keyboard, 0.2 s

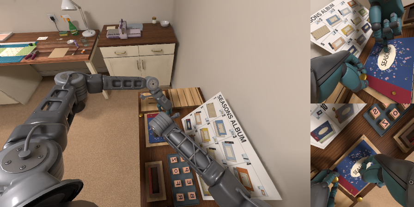R 8 614 307, -23 55 80, 15 84 -53, 0, tips 33 78 94, 29 110 120, 5 40 64, -10 37 58. L 53 655 392, 0 100 0, -83 0 56, 16, tips 16 -31 124, 24 -62 125, 6 -62 125, -10 -40 62. Base. Head 48 55. Camera 686, 0 81 58, 100 0 0

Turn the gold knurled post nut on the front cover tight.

L> e23 x15 thumb 1 -1 -1 index -1 2 0 ring 0 0 -2
